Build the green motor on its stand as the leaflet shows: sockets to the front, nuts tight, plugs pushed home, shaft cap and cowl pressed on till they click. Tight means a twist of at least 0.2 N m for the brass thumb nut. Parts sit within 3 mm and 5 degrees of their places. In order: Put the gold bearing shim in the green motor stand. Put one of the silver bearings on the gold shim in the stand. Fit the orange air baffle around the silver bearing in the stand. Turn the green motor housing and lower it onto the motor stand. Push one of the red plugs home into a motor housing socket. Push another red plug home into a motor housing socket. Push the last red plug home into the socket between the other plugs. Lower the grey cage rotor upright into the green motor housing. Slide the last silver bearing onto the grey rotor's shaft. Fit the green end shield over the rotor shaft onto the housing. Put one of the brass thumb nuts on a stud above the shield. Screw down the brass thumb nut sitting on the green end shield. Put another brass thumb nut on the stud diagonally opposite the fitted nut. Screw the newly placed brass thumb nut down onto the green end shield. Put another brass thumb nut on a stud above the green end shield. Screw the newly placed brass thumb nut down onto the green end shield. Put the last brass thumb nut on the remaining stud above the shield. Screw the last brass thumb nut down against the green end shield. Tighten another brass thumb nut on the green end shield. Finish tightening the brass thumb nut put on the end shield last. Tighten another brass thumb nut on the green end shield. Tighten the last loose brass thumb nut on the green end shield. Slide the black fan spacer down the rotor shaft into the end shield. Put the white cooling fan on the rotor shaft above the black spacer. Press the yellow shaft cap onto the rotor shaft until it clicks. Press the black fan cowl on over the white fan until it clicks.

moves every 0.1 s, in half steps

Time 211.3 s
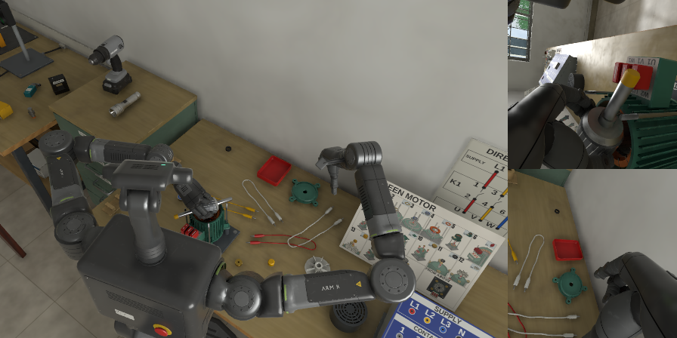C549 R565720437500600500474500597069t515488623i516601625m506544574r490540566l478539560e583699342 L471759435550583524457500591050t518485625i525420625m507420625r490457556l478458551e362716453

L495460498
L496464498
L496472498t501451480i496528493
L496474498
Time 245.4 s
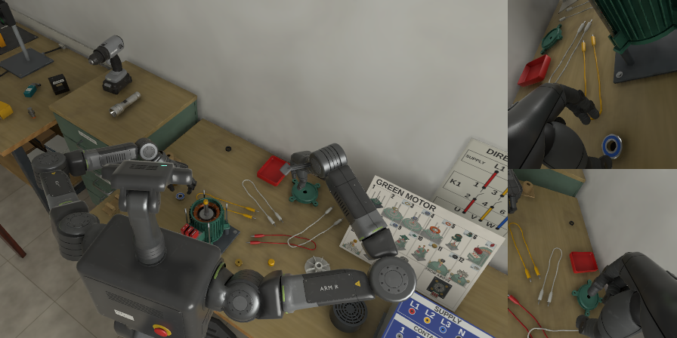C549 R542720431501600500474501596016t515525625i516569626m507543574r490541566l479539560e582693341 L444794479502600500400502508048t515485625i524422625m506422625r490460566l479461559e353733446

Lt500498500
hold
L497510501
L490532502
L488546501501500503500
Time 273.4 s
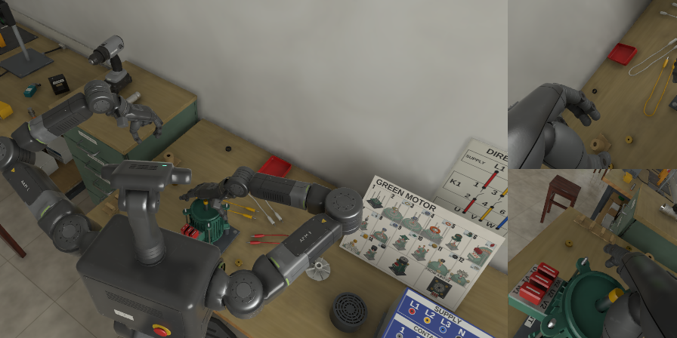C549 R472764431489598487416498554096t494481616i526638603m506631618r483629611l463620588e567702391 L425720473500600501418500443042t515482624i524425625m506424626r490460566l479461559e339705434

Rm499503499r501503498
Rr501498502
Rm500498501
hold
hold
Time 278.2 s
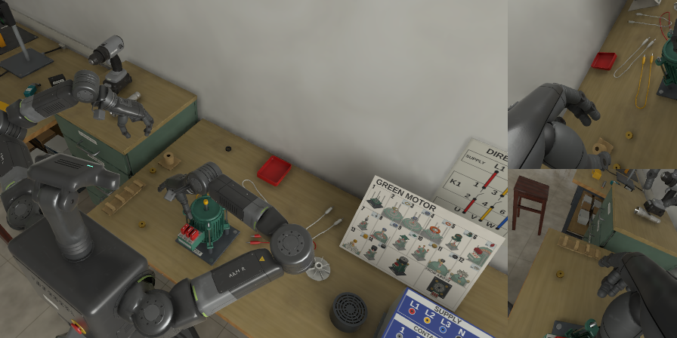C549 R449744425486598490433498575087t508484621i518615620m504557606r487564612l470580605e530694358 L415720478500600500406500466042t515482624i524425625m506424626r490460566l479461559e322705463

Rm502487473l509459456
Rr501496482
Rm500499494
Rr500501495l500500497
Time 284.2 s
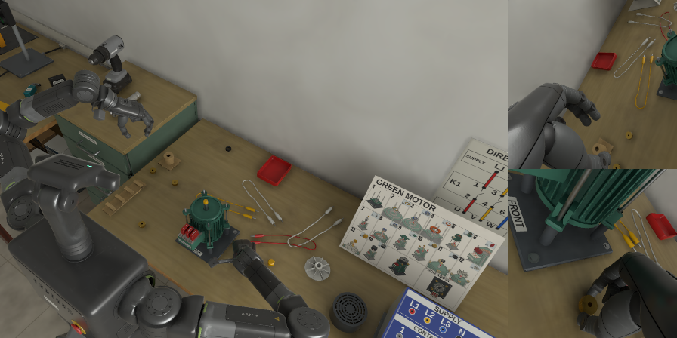C549 R501804408500600500492500600010t515529625i515565626m506543574r490540566l479539560e538724321 L416720478500600501406500466042t515482624i524425625m506424626r490460566l479461559e322705463

Rt501507498i501491497m500500497r500500498l500500498
Rr500500497l501500497
Rt501510498i502491498m500500497
Rm500500497r500500497l501501497
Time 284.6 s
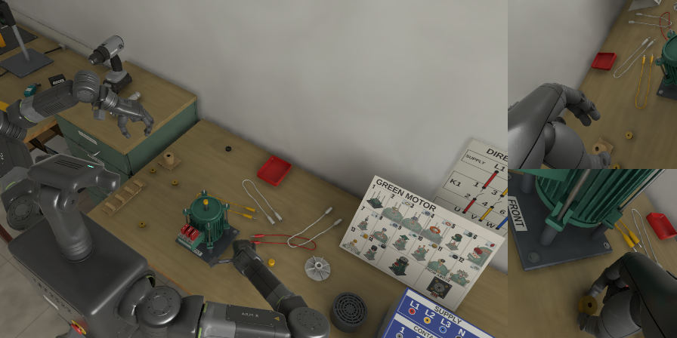C549 R501804408500600500492500600010t515529625i515564625m506543572r490540563l479539557e538724321 L416720478500600501406500466042t515482624i524425625m506424626r490460566l479461559e322705463

Ri501491498m500500497r500500497
hold
Rm500500497r500500497l500500498
R501496498
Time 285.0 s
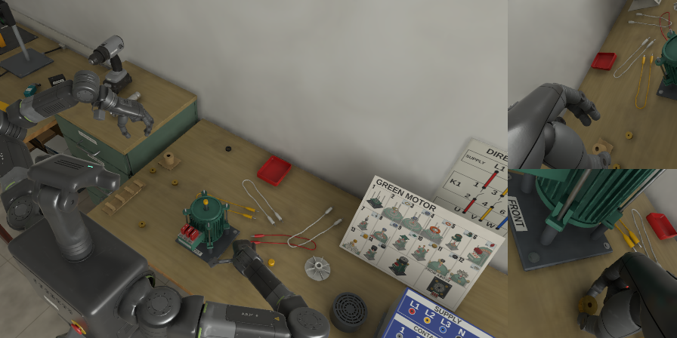C549 R501804408500600500492500600009t515529625i515564626m506544569r490540560l479540555e538724321 L416720477500600501406500466042t515482624i524425625m506424626r490460566l479461559e322705463

R501474498
R500444500m500500497r500501499l500501499e500470489
R500416500e498458484
R498400499e497456477
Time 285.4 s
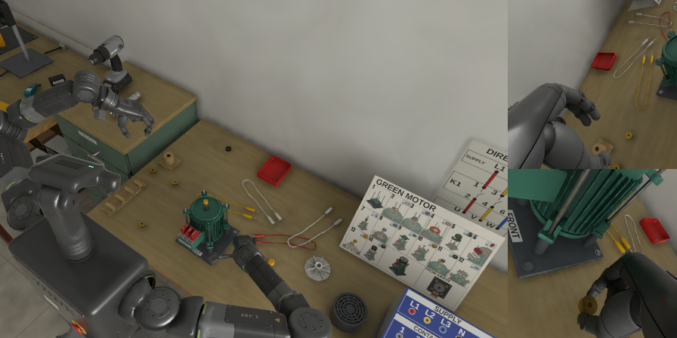C549 R501794408500600500492500600010t515529625i515564626m506544565r490541559l479541553e538719318 L416720478500600501406500466042t515482624i524425625m506424626r490460566l479461559e322705463

R497392501500498500500m500501499r500501499l500501499e496456480
R495392502500496500500
R489392504
R481396509498496499500
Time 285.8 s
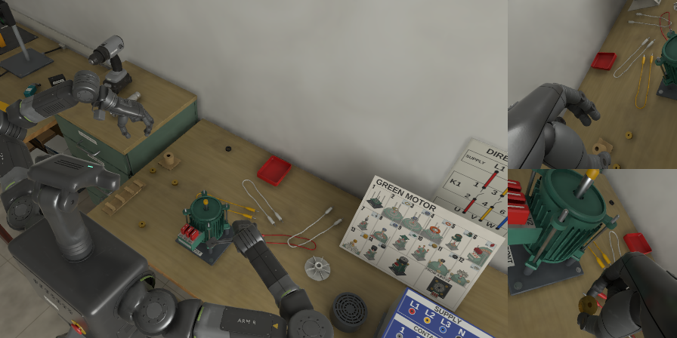C549 R500772409500600501490499600010t515529625i515564626m506545564r490542558l478542552e537711314 L416720477500600501406500466042t515482624i524425625m506424626r490460566l479461559e322705463

R468402518498496499500
R455408526499496502500e498452548
R439420534e499446561
R427434539500498500500e492440580
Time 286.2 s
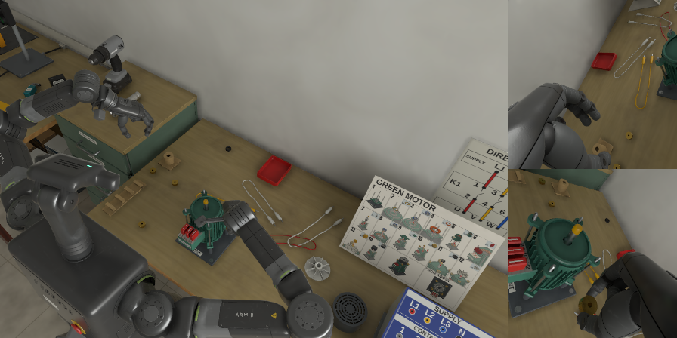C549 R491753414500600500488500599010t515529625i515564626m506545564r490542558l478542552e536701323 L416720477500600501406500466042t515482624i524425625m506424626r490460566l479461559e322705463

R416452545500496500500
R412464548
R410476549500498500500
R410486549500498500500e466458605
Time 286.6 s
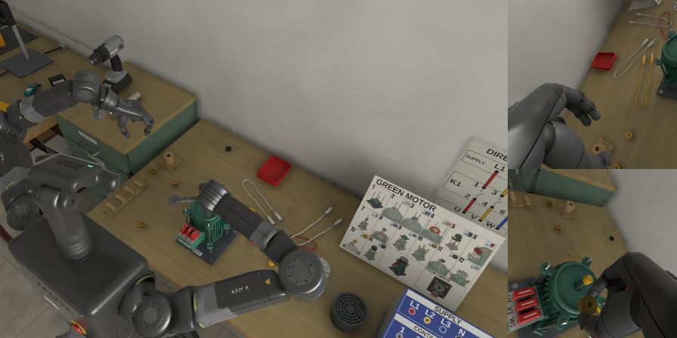C549 R473745423500600500486500599010t515529625i515564626m506545564r490542558l478542552e533691344 L416720478500600501406500466042t515482624i524425625m506424626r490460566l479461559e322705463

R411502547500496500500
R420518541
R450536523502498501500
R483544508
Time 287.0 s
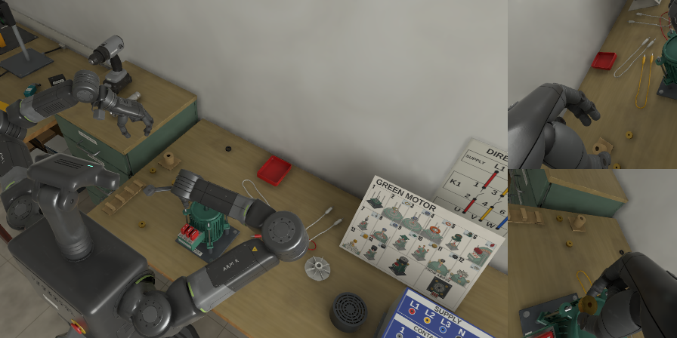C549 R456749432501600499484501599010t515529625i515564626m506545564r490542558l478542552e525687363 L415720478500600500406500466042t515482624i524425625m506424626r490460566l479461559e322705463

R499532497
hold
hold
hold
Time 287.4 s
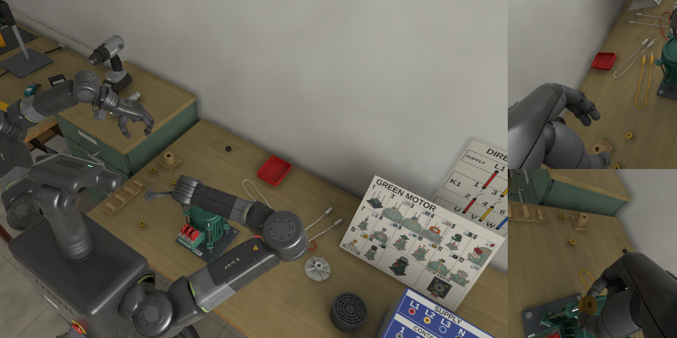C549 R456753432500600500484500599010t515529625i515564626m506545564r490542558l478542552e525690364 L416720478500600501406500467042t515482624i524425625m506424626r490460566l479461559e323705463

R501498498
R501502498
R499506497
R497508497
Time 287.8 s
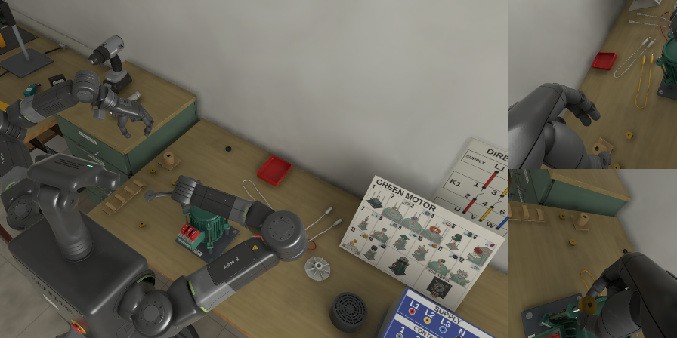C549 R456754432500600500484500599010t515529625i515564626m506545564r490542558l478542552e525691365 L415720478500600500406500466042t515482624i524425625m506424626r490460566l479461559e322705463

R499508497
R499508497
R500508496
R502510496e503500499
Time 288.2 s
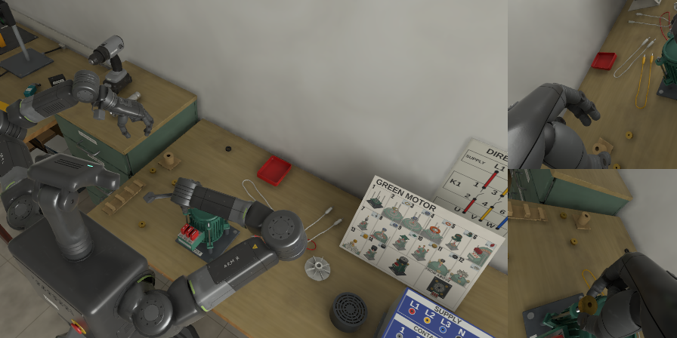C549 R456756432500600500484500599010t515529625i515564626m506545564r490542558l478542552e525692366 L415720478500600500406500467042t515482624i524425625m506424626r490460566l479461559e322705463

R502510496
R501508498
R501510498
R501510498
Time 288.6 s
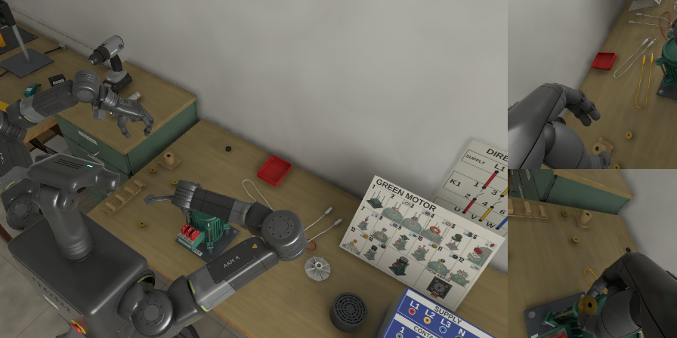C549 R456758432500600500484500599010t515529625i515564626m506545564r490542558l478542552e525692366 L415720478500600500406500467042t515482624i524425625m506424626r490460566l479461559e322705463

R501508498
R501498498
hold
hold
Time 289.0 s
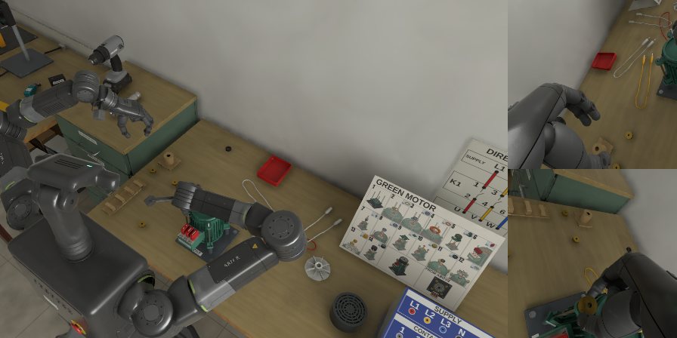C549 R456759432500600500484500599010t515529625i515563626m506545564r490542558l478542552e525693366 L415720478500600500406500466042t515482624i524425625m506424626r490460566l479461559e322705463

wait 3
Ri501493498r499501500
Rt500505499i500496499
Rt500499500i500501500r500499500
Rr501499500
Rt500498500i500502500
Rt500498500i500502500
Rt500497500i500503500
Rt500495500i500506500m500498503r499500503l500498502
Rt500497500m500498504r499499504l500499503
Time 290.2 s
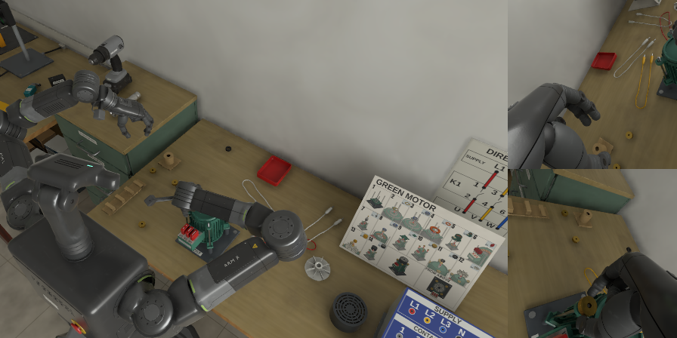C549 R456759432500600500484500599017t515524625i515568626m506544565r491541558l478541552e525693366 L415720478500600500406500466042t515482624i524425625m506424626r490460566l479461559e322705463

Rm500499507l501497504
Ri500500499m500500506l501499505
Rm500501505r500500502
Rt501500499m500500502r500500502
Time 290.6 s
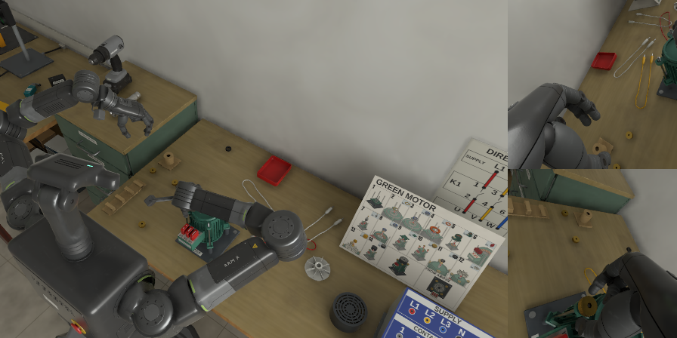C549 R456759432500600500484500599019t515522625i515571625m507543572r490540562l479539558e525693366 L415720478500600500406500466042t515482624i524425625m506424626r490460566l479461559e322705463

Rm500501502r500500502l500500502
Rr500500502
Rr500500502
Rr500500502
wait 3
R502498496
R502498495
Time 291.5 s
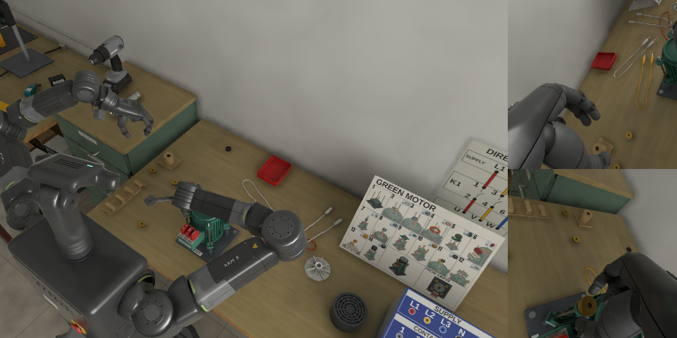C549 R456759432500600500484500599020t515522624i515571625m507544574r490540566l479539560e526693366 L415720478500600500406500466042t515482624i524425625m506424626r490460566l479461559e322705463

hold
hold
hold
R482498496
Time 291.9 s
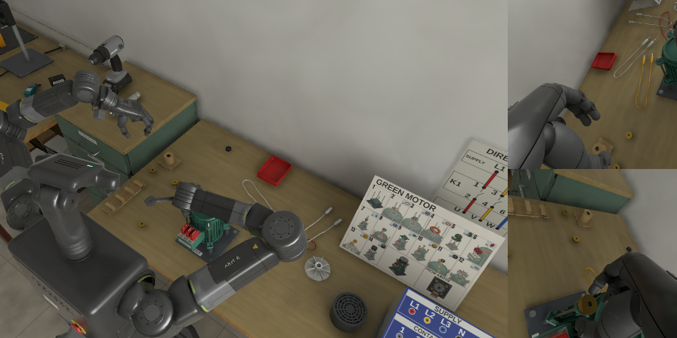C549 R456759432500600500484500599020t515522624i515571625m507544574r490540566l479539560e526693366 L415720478500600500406500467042t515482624i524425625m506424626r490460566l479461559e322705463

R471496491
R493496481
R529498474
R549500474
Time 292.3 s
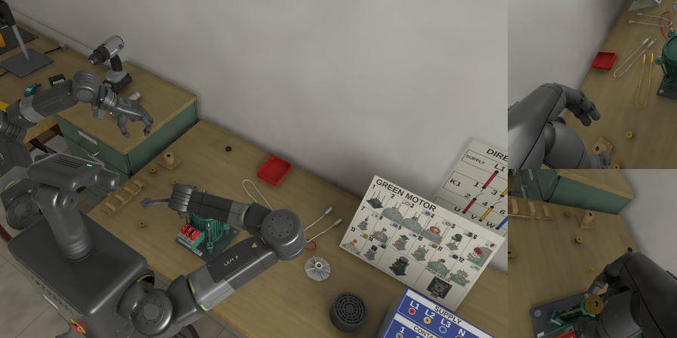C549 R455758429500600500484500599021t515522624i515573625m507544574r490540566l479539560e526693365 L415720478500600500406501466042t515482624i524425625m506424626r490460566l479461559e322705463

R552500477i500498500
R536500468i500492500
R513498462i501492500
R483500479500500500500i500495500e496492505
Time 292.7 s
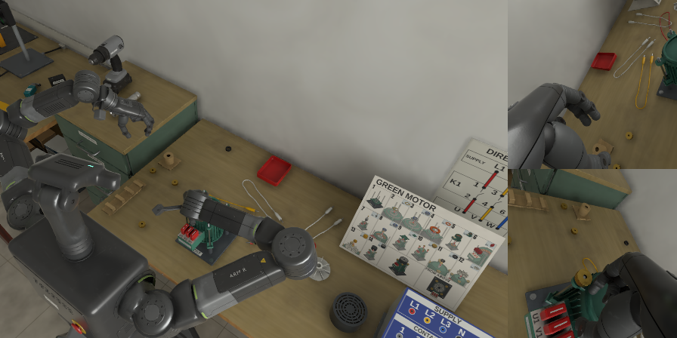C549 R462759423500600500484500599020t515522624i515571626m507544574r490540566l479539560e531695355 L416720477500600501406500467042t515482624i524425625m506424626r490460566l479461559e323705463

R462498502e480488539
R450498513i500501500e473488556
R446498517e472490557
R463500529i499513502
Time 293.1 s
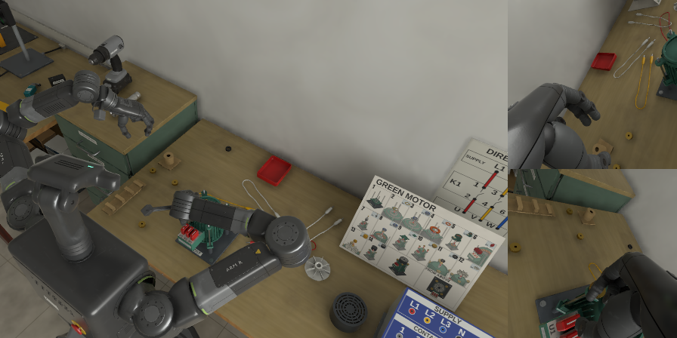C549 R453758424500600500484500599015t515522624i516561624m507544574r490540566l479539560e526692364 L416719477500600501406500467042t515482624i524425625m506424626r490460566l479461559e322705463

R485502537i499514502
R516500518i499504500
R540498494i500499500
R553496480
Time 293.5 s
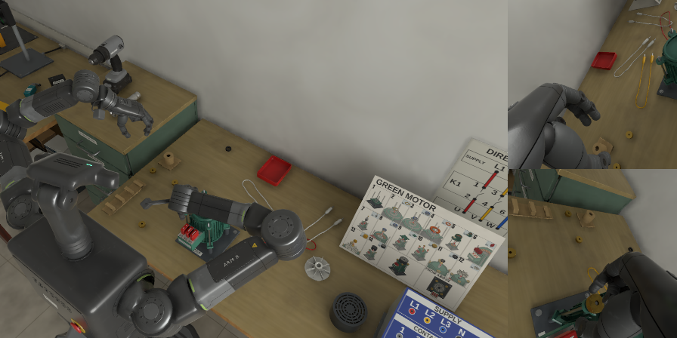C549 R455759429500600500484500599021t515522624i515574626m507544574r490540566l479539560e526693365 L415720478500600500406500466042t515482624i524425625m506424626r490460566l479461559e322705463

R551498479
R536500470i500491499
R513498462i500492499
R484500477i500495499e497490503
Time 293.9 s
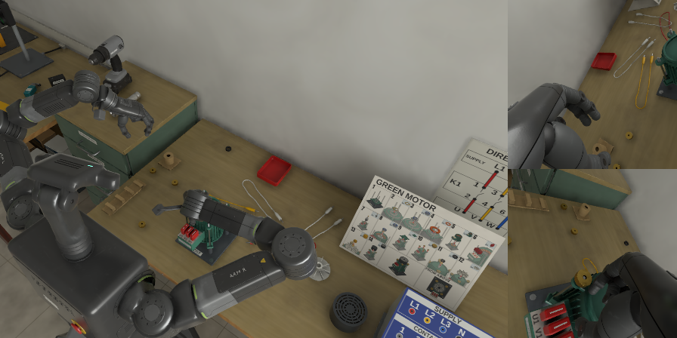C549 R462759424500600500484500599020t515522624i515570625m507544574r490540566l479539560e531695355 L416720478500600501406500467042t515482624i524425625m506424626r490460566l479461559e322705463

R462498502i500498500
R450498514i500501500
R446498517i500508501
R461500528i499514503
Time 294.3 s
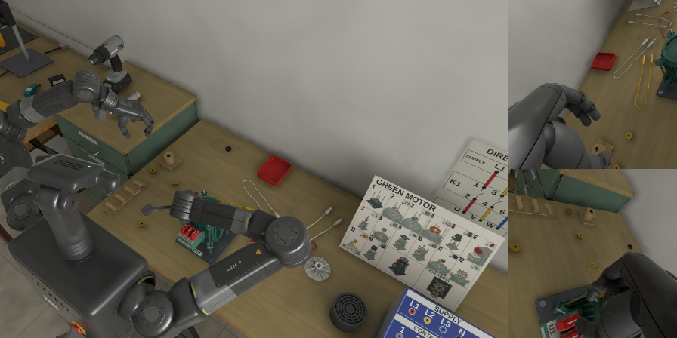C549 R454758424500600500484500599015t515522624i516561623m507544574r490540566l479539560e526692364 L416720477500600501406500467042t515482624i524425625m506424626r490460566l479461559e322705463

R485500537i499515503
R516500518i499505501
R540498494i500499500
R553498480i500497499e527502446
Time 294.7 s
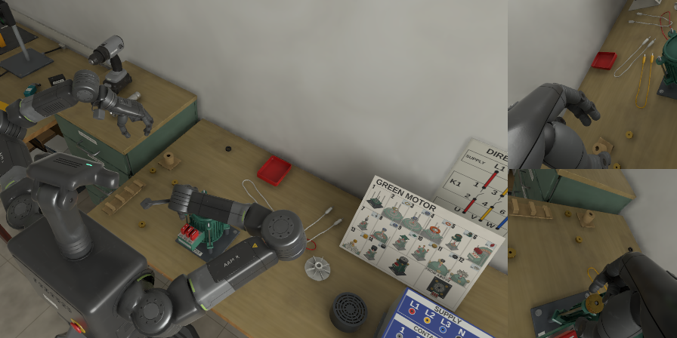C549 R455759429500600500484500599022t515522624i515574626m507544574r490540566l479539560e527694365 L415720478500600500406500466042t515482624i524425625m506424626r490460566l479461559e322705463

R549498478i500496499
R534498469i500491499
R512498464i501492499
R485500480
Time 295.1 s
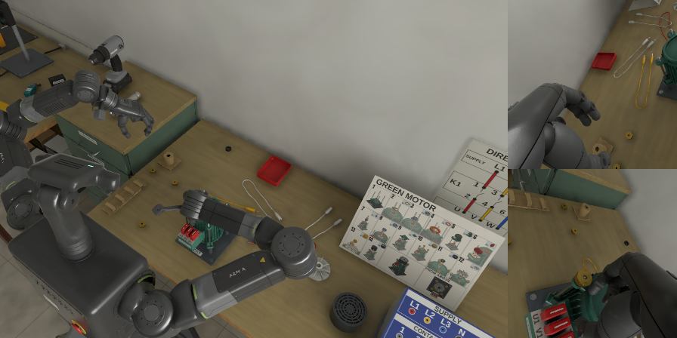C549 R462759424500600500484500599020t515522624i515570625m507544574r490540566l479539560e531694355 L416720478500600501406500467042t515482624i524425625m506424626r490460566l479461559e322705463

R462498502i499500500
R449498512i500502500
R447498515i500508502
R462500531i499514503
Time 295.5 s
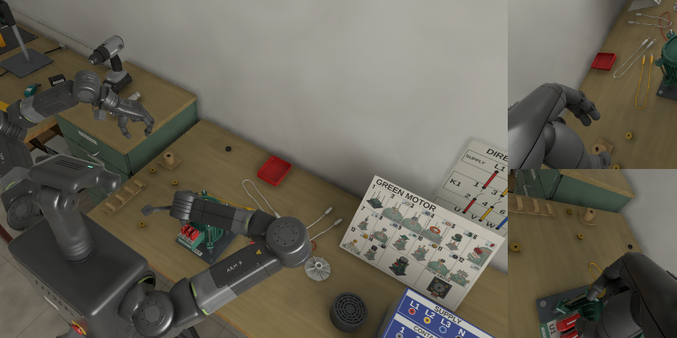C549 R454758424500600500484500599015t515522624i516562623m507544574r490540566l479539560e527693364 L416720477500600501406500467042t515482624i524425625m506424626r490460566l479461559e323705463

R484500539i499514503e481494533
R516498518i499505500
R541498492i500499499
R553498480i500497499
